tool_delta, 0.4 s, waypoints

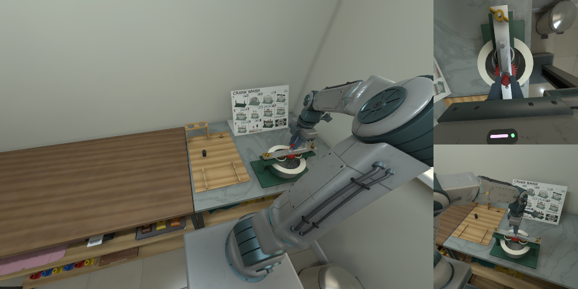R 360 486 470, 0 100 0, 22 0 -97, 19. Base. Head -14 46. Camera 695, 0 72 70, 100 0 0

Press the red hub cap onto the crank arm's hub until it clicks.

R500500510500500500492 B500500500
